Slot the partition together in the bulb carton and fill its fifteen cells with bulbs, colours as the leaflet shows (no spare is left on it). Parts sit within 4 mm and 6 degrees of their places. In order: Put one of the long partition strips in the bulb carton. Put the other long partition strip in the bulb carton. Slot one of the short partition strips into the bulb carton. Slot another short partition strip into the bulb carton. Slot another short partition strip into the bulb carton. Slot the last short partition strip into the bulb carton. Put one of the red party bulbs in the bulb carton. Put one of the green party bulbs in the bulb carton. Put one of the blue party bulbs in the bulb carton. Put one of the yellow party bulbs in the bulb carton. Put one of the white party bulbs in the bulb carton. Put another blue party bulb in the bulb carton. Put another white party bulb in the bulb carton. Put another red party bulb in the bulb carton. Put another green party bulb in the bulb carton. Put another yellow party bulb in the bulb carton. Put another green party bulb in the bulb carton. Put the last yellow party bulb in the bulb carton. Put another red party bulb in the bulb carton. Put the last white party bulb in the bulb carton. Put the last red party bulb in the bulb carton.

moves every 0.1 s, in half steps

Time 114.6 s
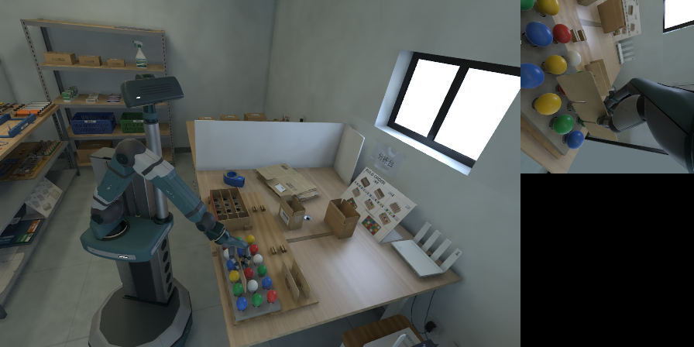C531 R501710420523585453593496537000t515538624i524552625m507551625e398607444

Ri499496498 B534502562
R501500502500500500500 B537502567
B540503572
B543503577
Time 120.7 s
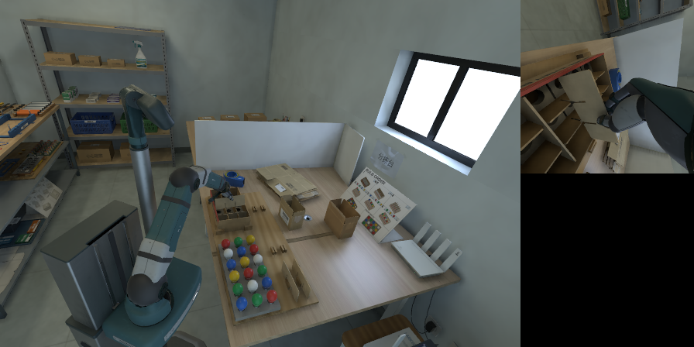C531 R479716539552583519463502593000t515539624i524553626m507552625e446623432

R500496497503506506500
R501496499503506506500
R503498497502508507500
R504500498502508507500
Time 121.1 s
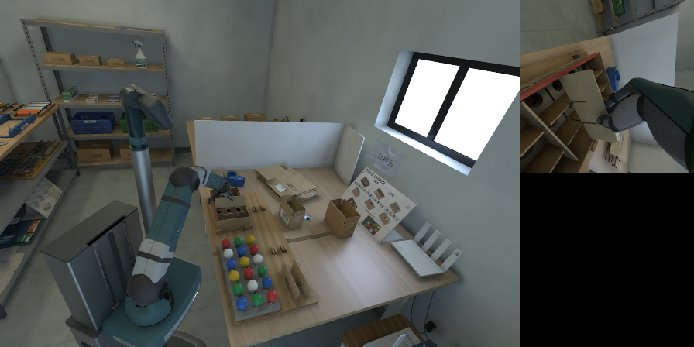C531 R480716539549585518468499595000t515539624i524553626m507552625e446622431

R503502500500508508500
R503506500
R503508500499504504500
R501510501
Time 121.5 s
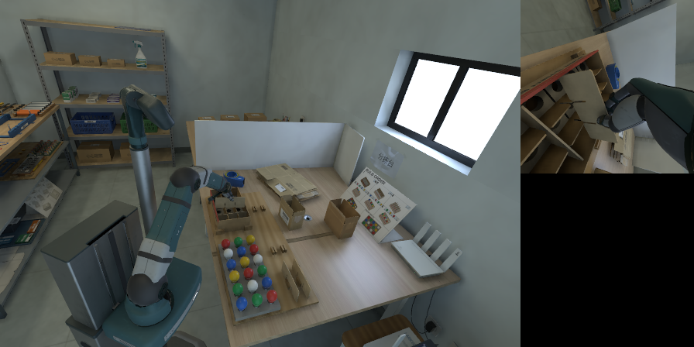C531 R480717539546587516472498596000t515539624i524553626m507552625e447623432

R500510500
R500506500
hold
hold
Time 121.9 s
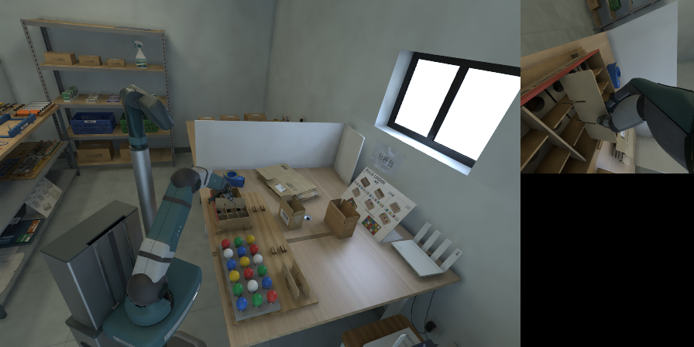C531 R480718539546588515472498596000t515539624i524553626m507552625e447624433

hold
R499504499499498499500
R497508500500496497500t500512495m499494498
R497510500500496494500
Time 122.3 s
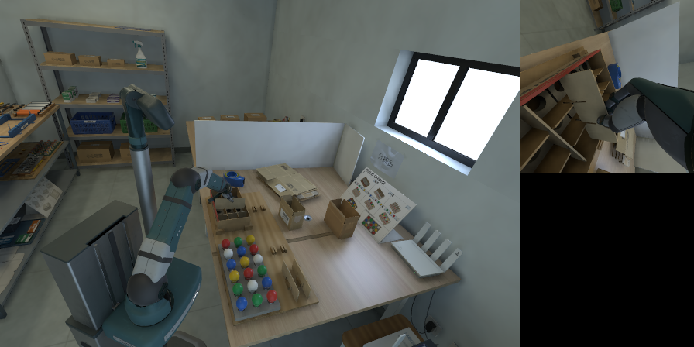C531 R480719539546587515471498596000t515539624i524553626m507552625e447624433

R497512500500494494500
R497512500501492493500
R499512499503492491500
R499512499503492491500
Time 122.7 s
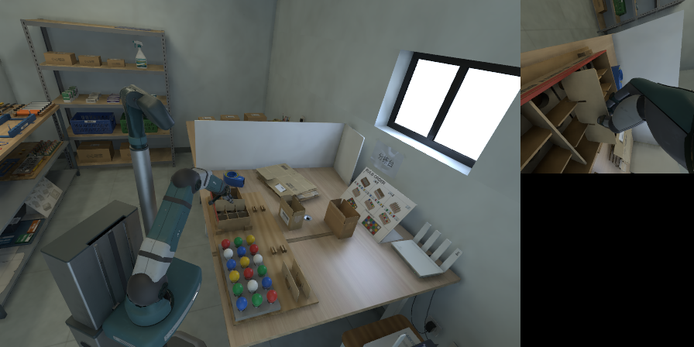C531 R480722539550584519466499594000t515539623i524553626m507552626e447625434

R499510499503492491500
R499508499503494491500
R499506499501494493500
hold
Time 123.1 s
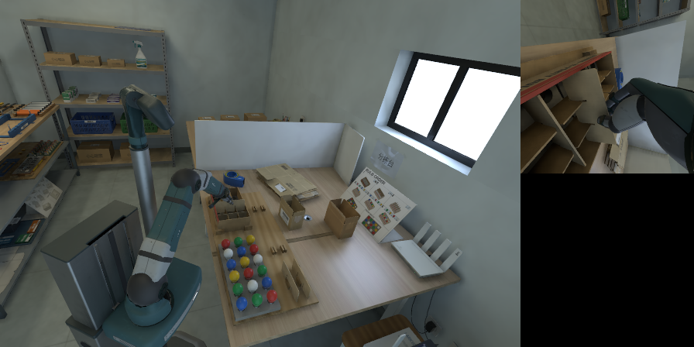C531 R480723539554581522462500592000t515539623i524553626m507552626e447625434

R500502500
hold
hold
R500500500497500500500
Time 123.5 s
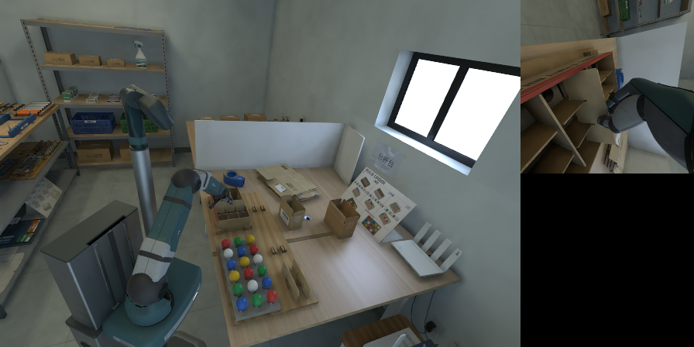C531 R480724539554581522461500592000t515539623i524553626m507552626e447625434

R500500503492498500500
R500500503489498500500
R500500503489498500500
R500500503489498500500
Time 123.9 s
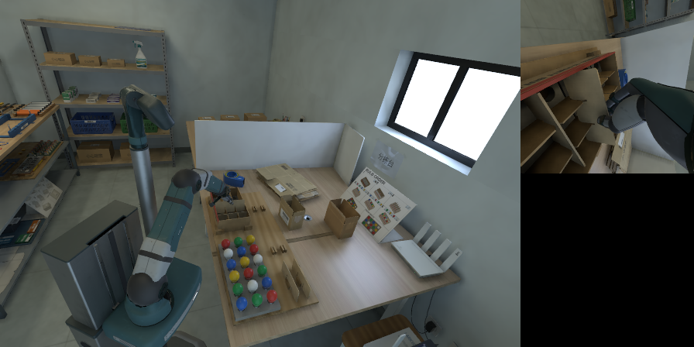C531 R480724540554583518460507591000t515539623i524553626m507551626e447626435

R499500504490498502500
R500500503492498500500
R501500501
R500502500
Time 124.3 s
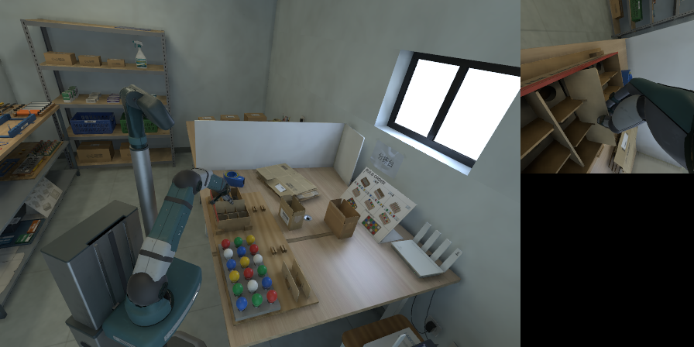C531 R480724540553584513459512590000t515539623i524553626m507551626e447628436

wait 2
R500498500
Rt500511496
hold
R500500500494500500500
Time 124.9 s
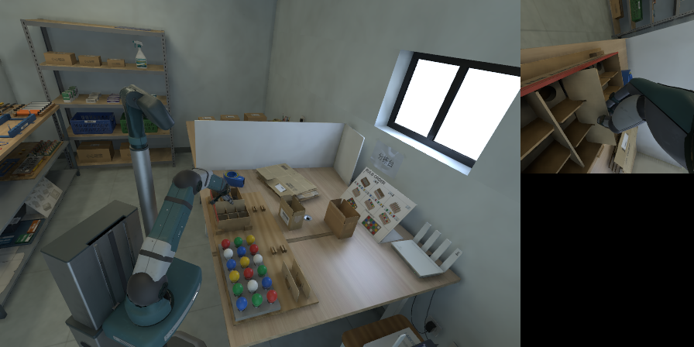C531 R480724540553584514459512590000t515539623i524553626m507551626e447628436

R499502501487498502500
R500506503485496502500
R499506501487496499500
R500506497
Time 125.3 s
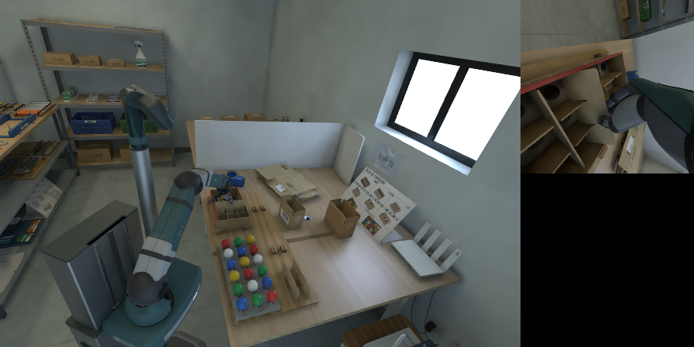C531 R480725540552585507457520588000t515539623i524553626m507551626e448630438

R500504497500502500500
R501506496506504503500
R501506496510506501500
R503504494514508502500
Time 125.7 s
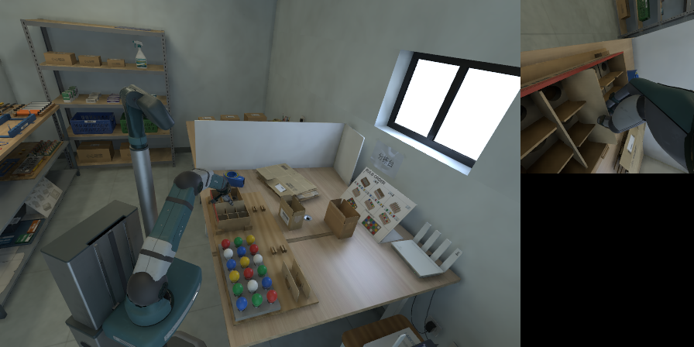C531 R480726540552585509458516589000t515539623i524553626m507552626e448630438

R503506494516510504500m499493496
R503508494516510504500
R503508494513508504500
R501506496509506503500
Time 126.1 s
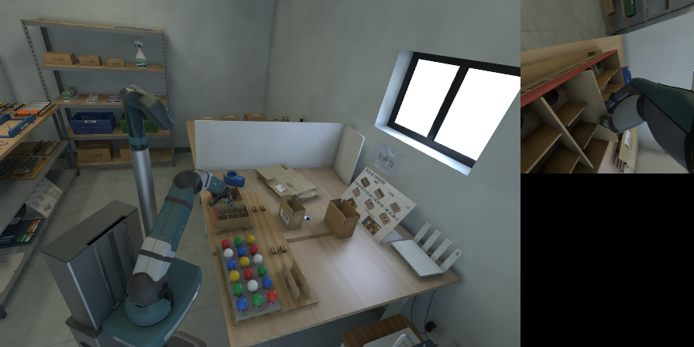C531 R480727539551585515464505593000t515539623i523553626m507552625e448628436

hold
hold
R500502500497500500500
R499498501494498500500
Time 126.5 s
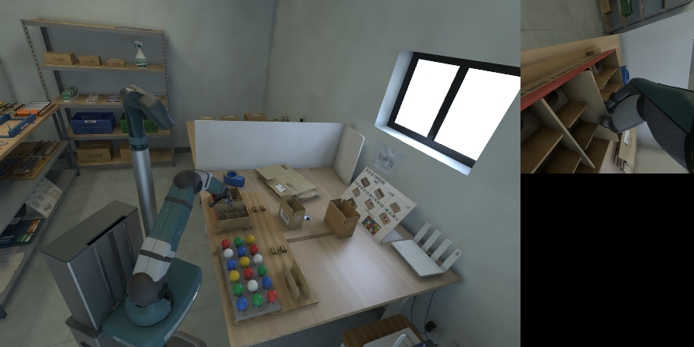C531 R480727539550585515465504593000t515539623i523553626m507552625e448628436

R500498503492498500500
R500498503490498502500
R500498503490498502500
R499498501490498502500
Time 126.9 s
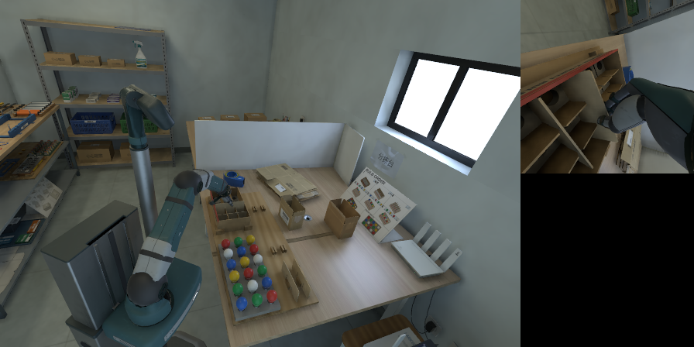C531 R480727540549586510463510592000t515539623i523553626m507552625e448629437

R500500500492498500500
R500500500494500500500
R500502500
hold
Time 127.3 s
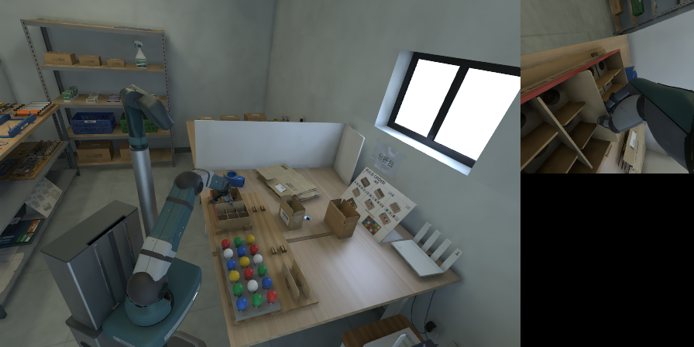C531 R480727540549587507463514592000t515539623i523553626m507552625e448630438

R500504500500500500500
hold
hold
hold
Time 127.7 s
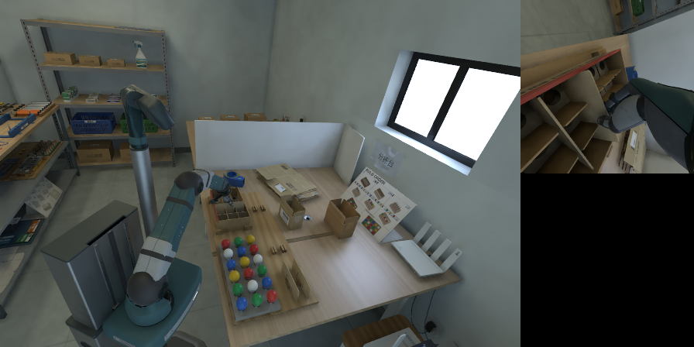C531 R480727540549587507463514592000t515539623i523553626m507552625e448630438

hold
R501500499499502501500
hold
R501498496501502501500
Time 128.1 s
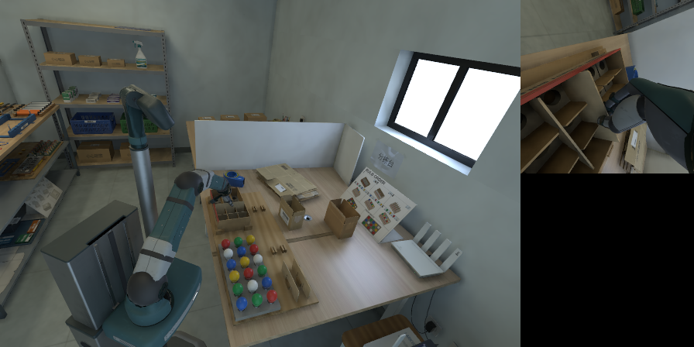C531 R480727540548587506463514592000t515539623i523553626m507552625e448631438

R503498494504502501500
R503500494504504501500
R501502496
R501502496503502500500
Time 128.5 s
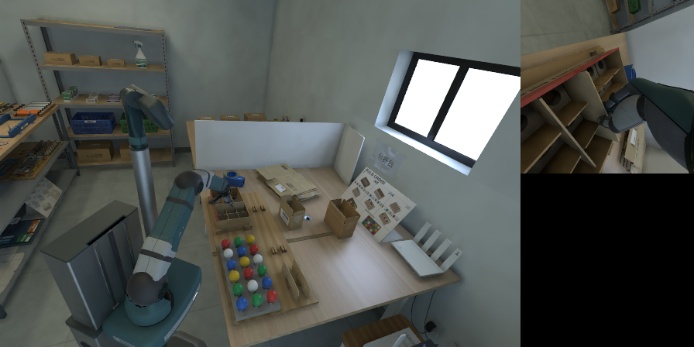C531 R480727539548587507465511593000t515539624i524553626m507551625e448630438

R501502496504502501500
hold
hold
hold
hold
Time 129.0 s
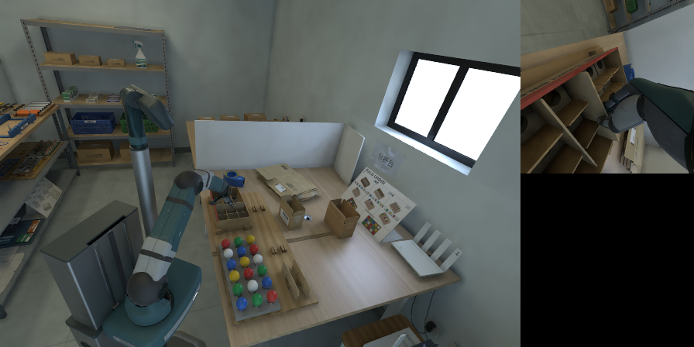C531 R480727539548587509466509594000t515539624i524553626m507551625e448629437

R500500500497500500500t500510497i499494498
R500502500
R500502500497498500500
hold
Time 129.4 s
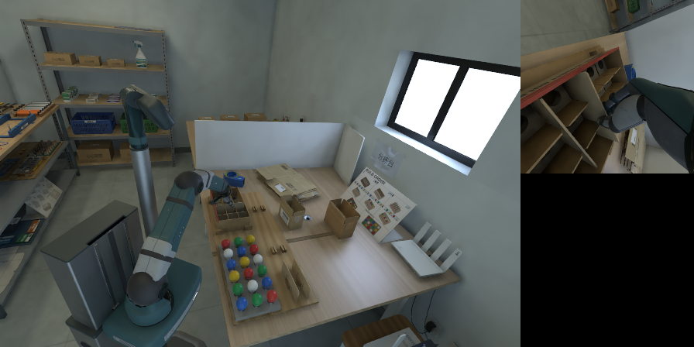C531 R480728539548588507465511593000t515538624i524553626m507551625e448630438

hold
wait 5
R500500500497498500500
R500500500494498500500
R500500500494498500500
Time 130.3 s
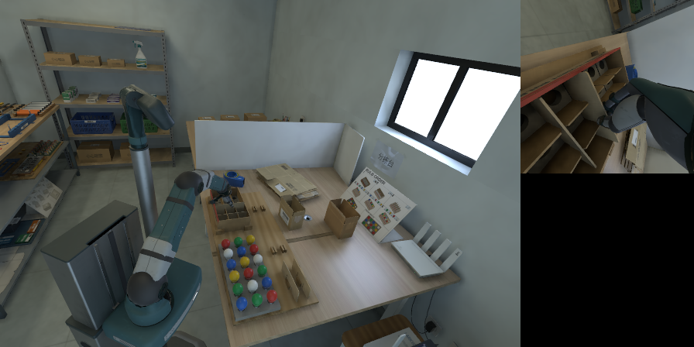C531 R480728539548588506464513593000t515538624i524553626m507551625e448630438

hold
R499502499
hold
R500504500
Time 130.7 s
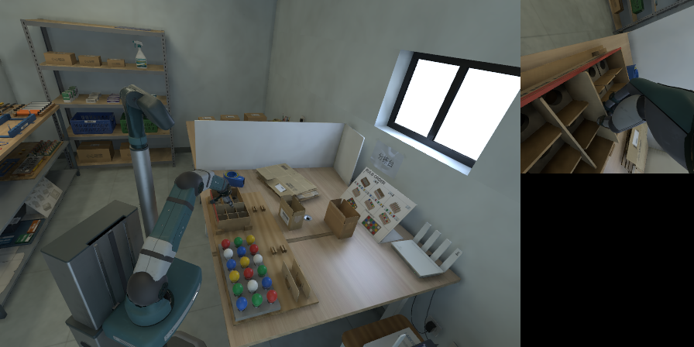C531 R480728539548588505464514592000t515538624i524553626m507551625e448631438

R501506499
hold
Rt501512496m499495498
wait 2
R500500500496498502500
R499498501493498502500
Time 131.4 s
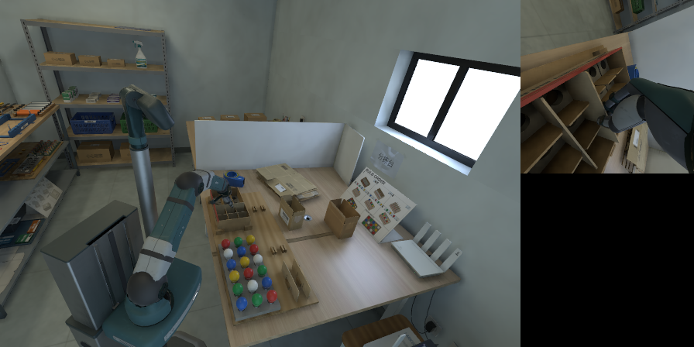C531 R480729539548588504464515592000t515538624i524553626m506551625e448631439

R499500501494498500500
R499500501496498499500
R500502500
R500504500
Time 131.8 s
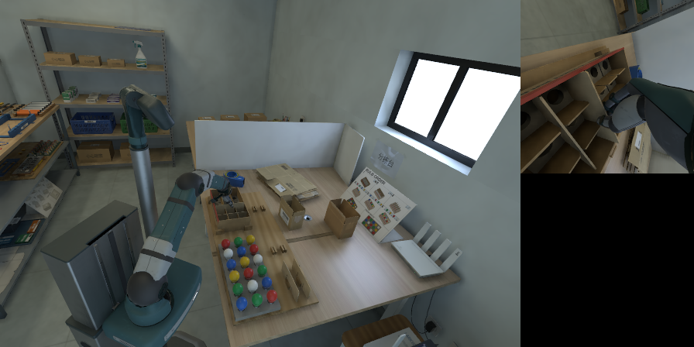C531 R480729540548588502463518591000t515538624i524553626m506551625e449632440

R500508497
R499510499
hold
hold
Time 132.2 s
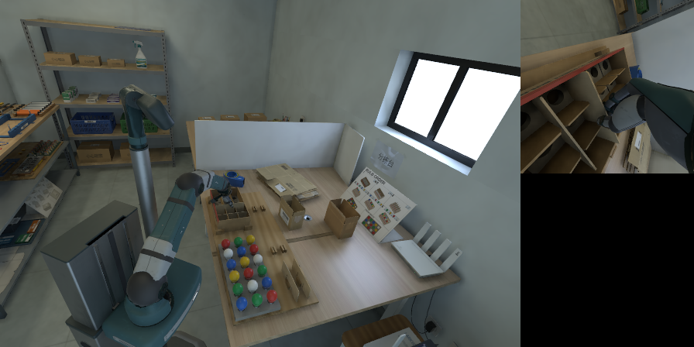C531 R480729540548588503463517591000t515538624i524552626m506550625e448632440

hold
R501504499
R501500499t500509497i499496498m500497499
Rt500503499i500498499m500499499
Rt500499500i500501500m500501500
Rt500497500i500503500m500503500
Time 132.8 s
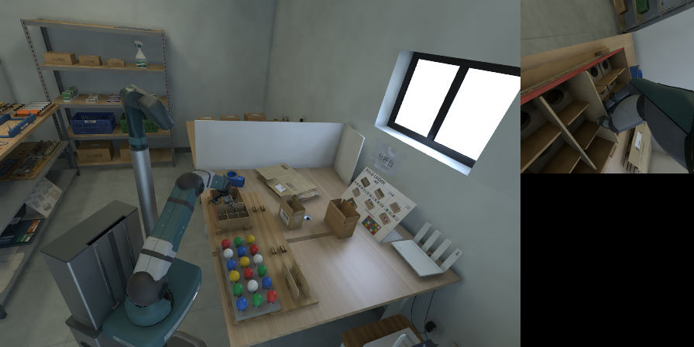C531 R480729540548588502463518591000t515537624i524553626m507551625e449632440

Rt500495500i500505500m500505500
Rt500491500i500511500m500512500
R499498499500500500500t500495500i500508500m500510500
Rt500498500i500504500m500506500
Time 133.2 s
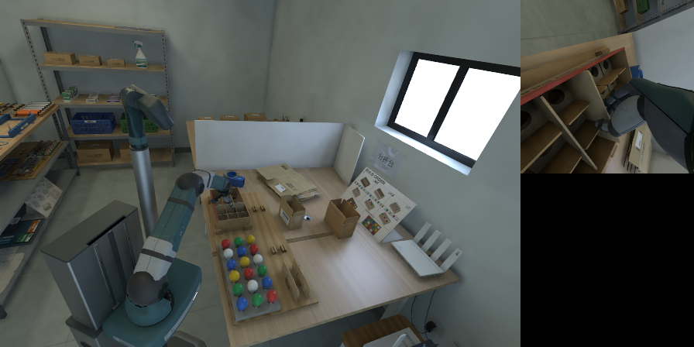C531 R480729539547588502463518591017t515530624i524562626m507561625e449632440

Rt500501500
hold
hold
R500500500507502498500
R500500497515502498500
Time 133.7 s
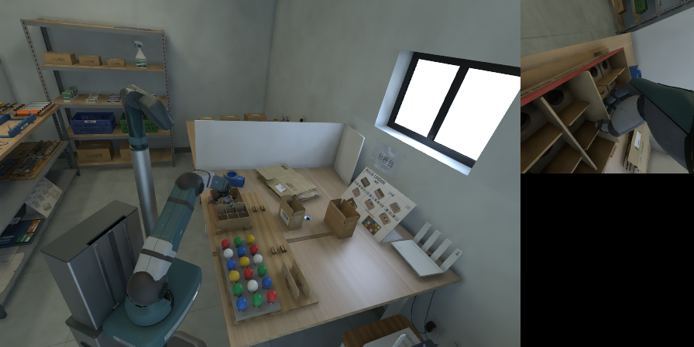C531 R480729540548588505463515592017t515531624i524562626m507563625e448632439

R501500496523504496500
R500500494528504496500
R500498494528504496500
R500498494525502496500
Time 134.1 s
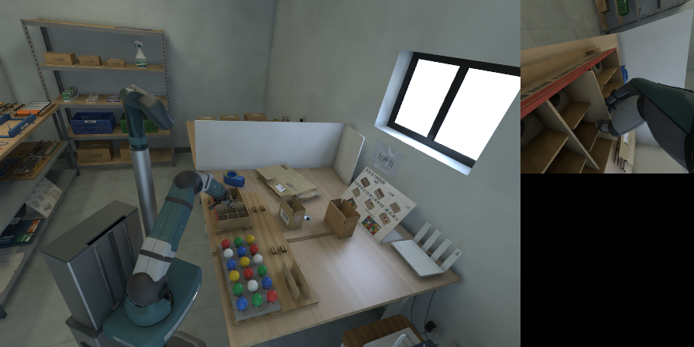C531 R480729539550585518466500594017t515531624i524562626m507563625e448628436

R501500496
R501502499504500498500
hold
hold
Rt500505500i500494500m500495500
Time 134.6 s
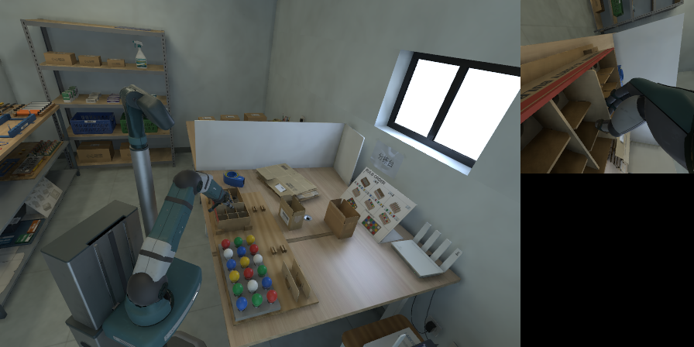C531 R480729539552582523466495594017t515531624i524562626m507563625e448628436

hold
Ri500494499m500495500
Rt500504500i500493499m500495500
Rt500504500i500494500m500495500
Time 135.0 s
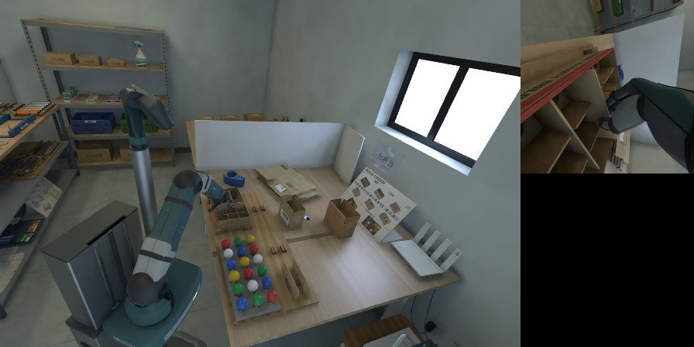C531 R480729539552583523466495594005t515536624i524555625m507557625e448628436

Rt500504500m500495500
Rt500504500i499500500m500495500
Rt500504499i499497499m500499499
Rt501509497i498495498m499498498
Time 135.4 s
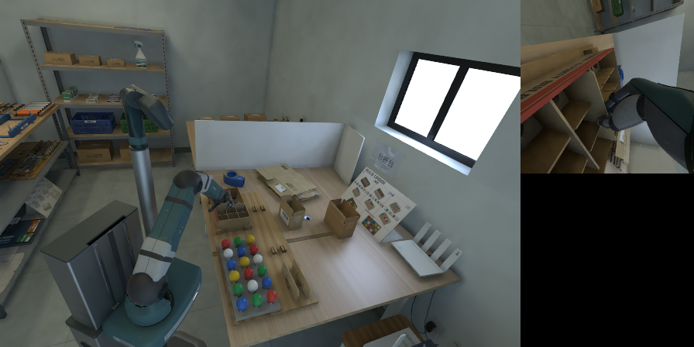C531 R480729539552583523466495594000t515538625i524553626m507553626e448628436

Rt501513495i498493497m499496497
Rm499495497
Rt501512495i498492497m500493497
Rt501512496
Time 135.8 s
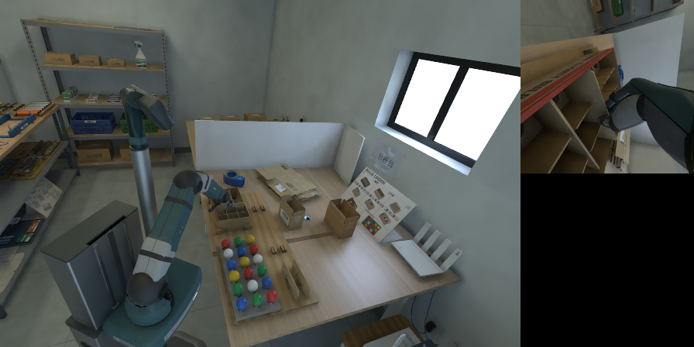C531 R480729539552583523466495594000t515539624i524553625m506553625e448628436

hold
Rm499495498
hold
R500500497499500501500
hold
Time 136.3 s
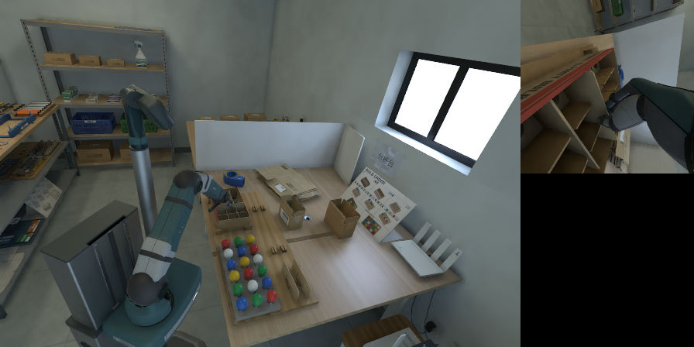C531 R480729539551583523466495594000t515539624i524552626m507553625e448627436

R501498499497502503500
hold
R500500497
R500500497497500500500
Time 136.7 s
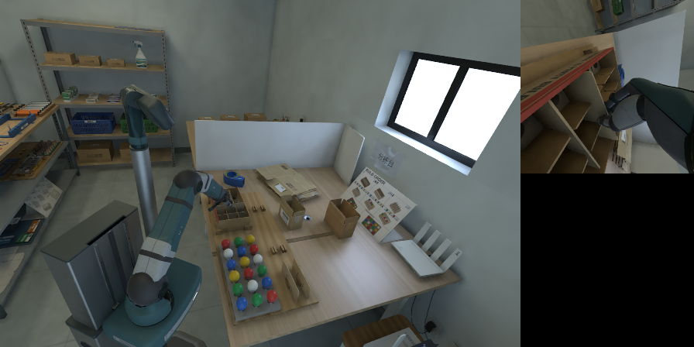C531 R480729539551584521467496594000t515539624i524553626m507553625e448627436

R500502497
hold
hold
hold
hold
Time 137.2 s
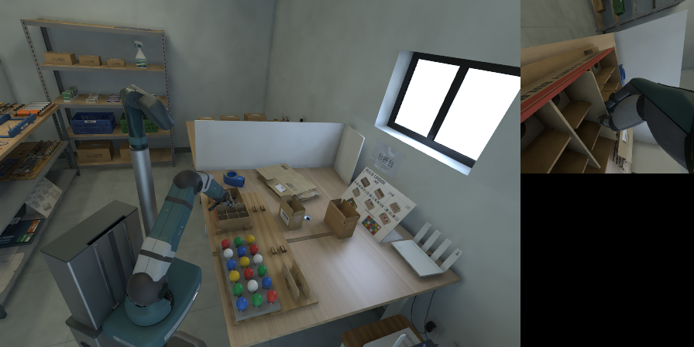C531 R480729539550584520467497594000t515539624i524553626m507553625e448628436

R500502500497500500500
hold
R500502500497498500500
R499504499
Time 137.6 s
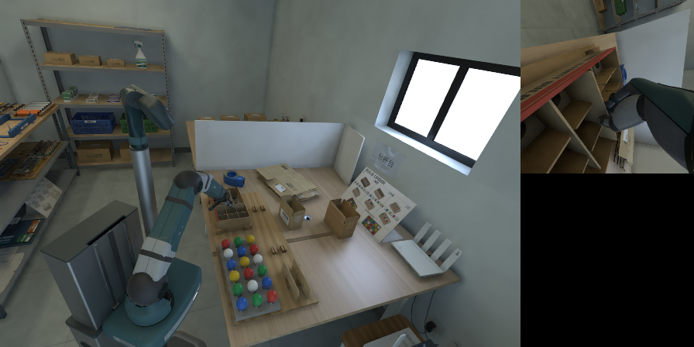C531 R480729539550584519467498594000t515539624i524553626m507553625e448628436

R499504499
hold
hold
R501504499
R500506500497500500500
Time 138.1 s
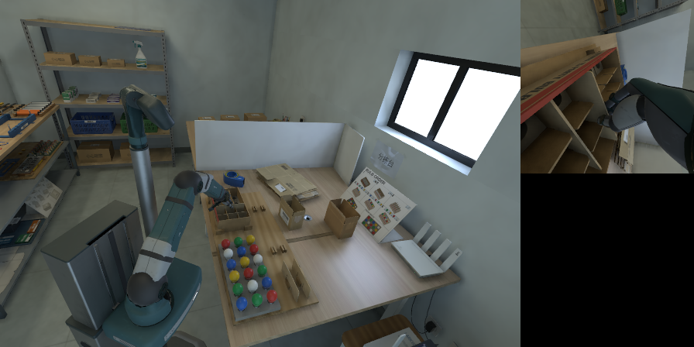C531 R480730539550584519467498594000t515539624i524553626m507553625e448628437

R500510500
R499512499
R500512497
R500512497
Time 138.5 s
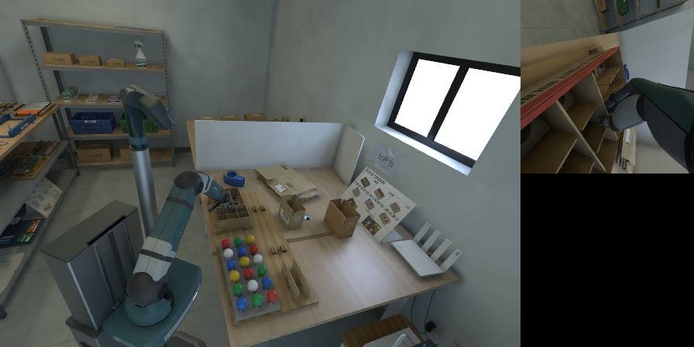C531 R480732539550584518466499594000t515539624i524553626m506553625e448630438

R501510499
R500510500
hold
hold
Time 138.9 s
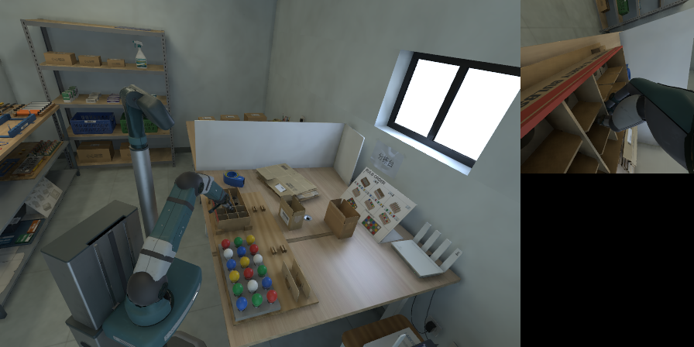C531 R480734539550585518466500594000t515539624i524553626m506552625e448631438

hold
Rt500506498i499496499m500497499
Rt499500500i500499500m500499500
Rt500498500i500502500m500502500
Rt500496500i500504500m500504500
Rt500491500i500511500m500511500
Rt500491500i500512500m500510500
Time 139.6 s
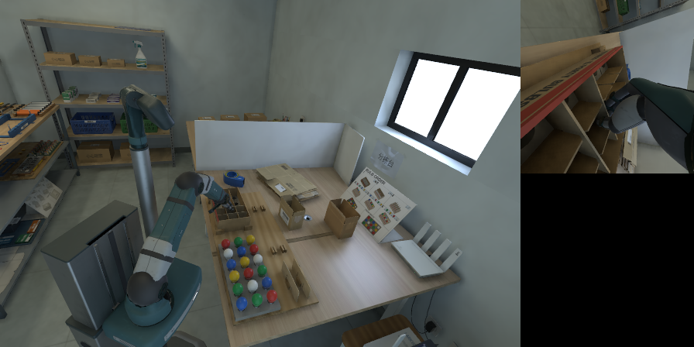C531 R480734539550585518466500594007t515535624i524557626m507557625e448631438

Rt500495500i500507499m500507500
Ri500502499m500502500
Ri500499500
Ri500499500
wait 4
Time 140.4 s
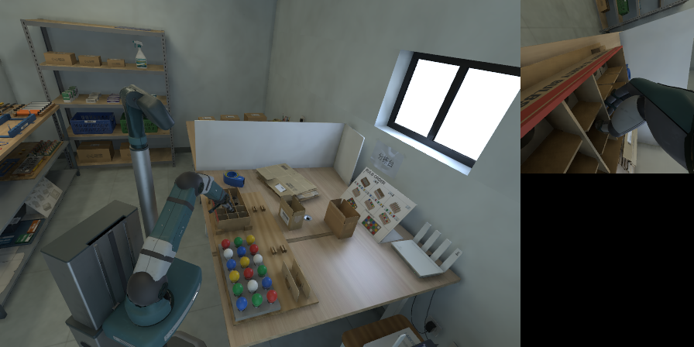C531 R480734539550585518466500594019t515530624i524563625m507564625e448631438

R500492497
R500480497
R500464500
R500448500
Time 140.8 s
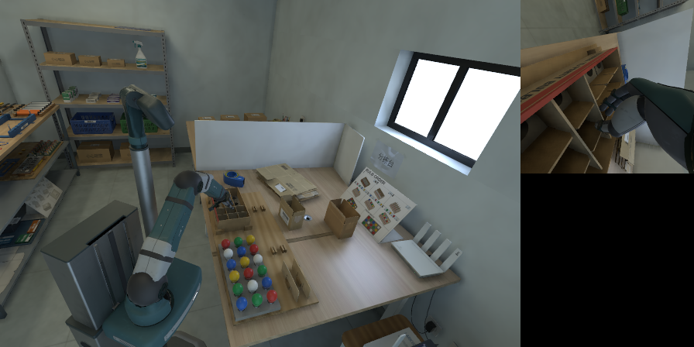C531 R480729539550585518466500594019t515530624i524563625m507564625e448629437

R507444495501500499500
R521452486501502499500
R542468476500506497500
R564480466500510497500
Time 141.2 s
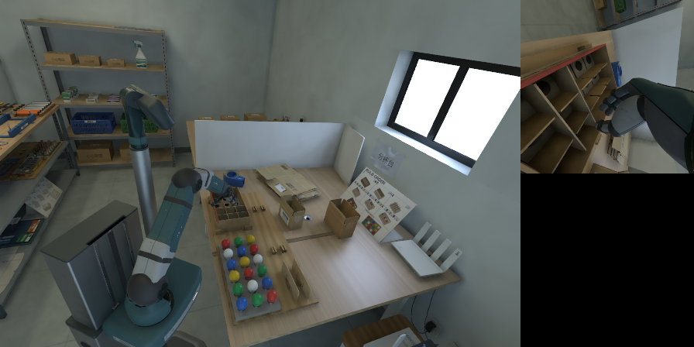C531 R486720535552584517469500595019t515530624i524563625m507564625e448623432

R576490459500512497500
R575496458500512497500
R562500465499510499500
R547500476500508500500
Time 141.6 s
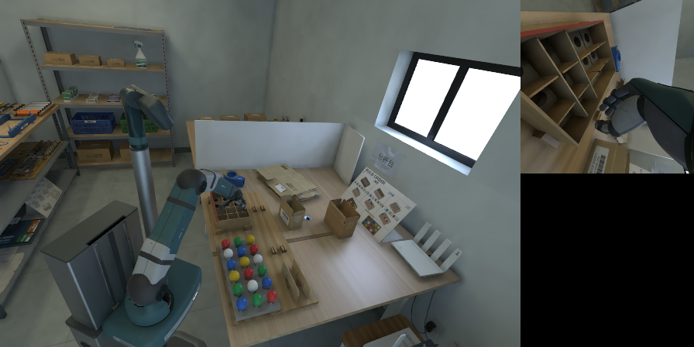C531 R499719528554583513476500597019t515530624i524563625m507564625e453621428

R531500485500506500500
hold
hold
hold
B500500496
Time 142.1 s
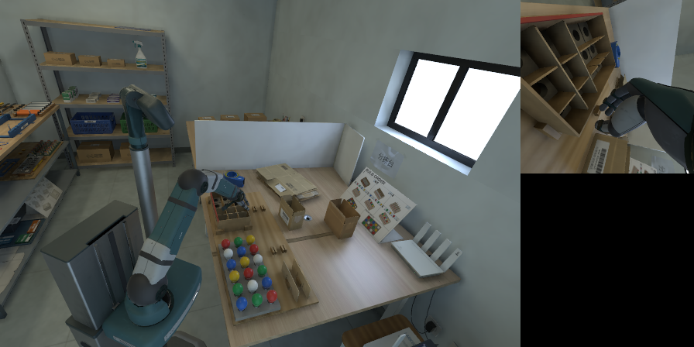C531 R503719526554583512478500598019t515530624i524563625m507564625e455621427

B500500484
B500500466
R503500497 B500500449
R503500497 B500500438
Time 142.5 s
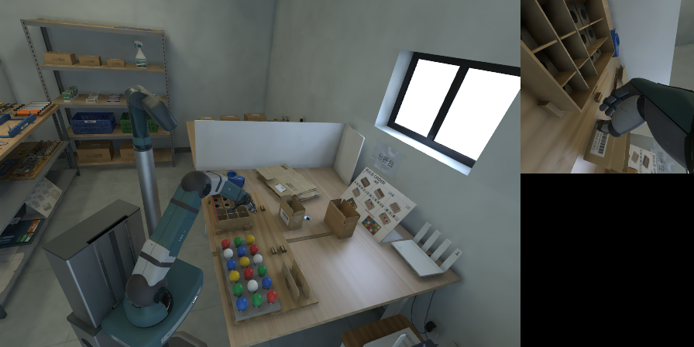C531 R515719518555583507487500599019t515530624i524563625m507564625e459621424

R501500498 B500500433
B500500432
B500500437
B500500448
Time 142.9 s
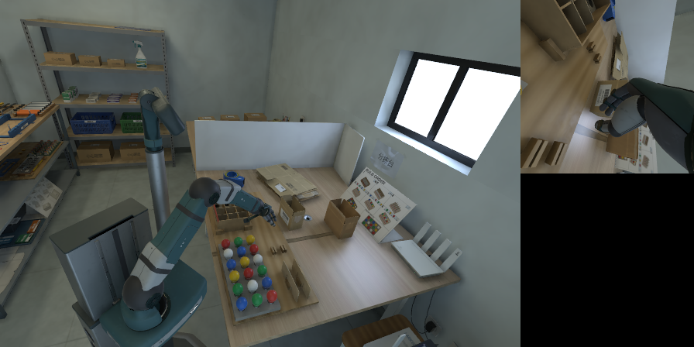C531 R541719496556583496507500600019t515530624i524563625m507564625e467621414

B500500463
B500500480
R497500501 B498500492
B493500493
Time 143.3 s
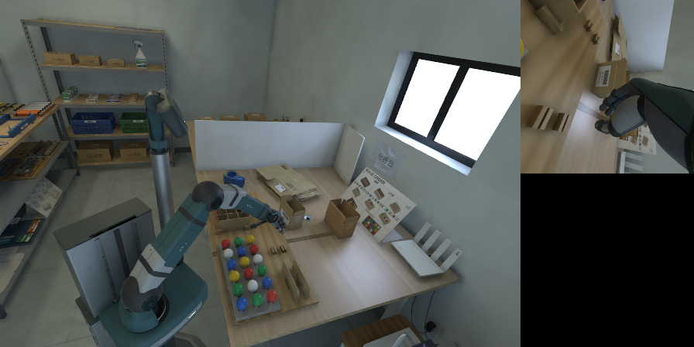C531 R549719486555583492514500599019t515530624i524563625m507564625e469621411

B485500484
R500498500 B477501474
B469501465
B462501458
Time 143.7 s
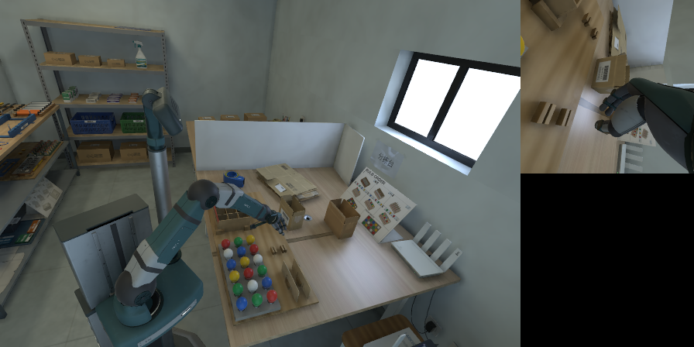C531 R550719483554583488521500598019t515530624i524563625m507564625e465621413

R500500500 B455502451
R501500498 B449503443
B444503438
B440504433
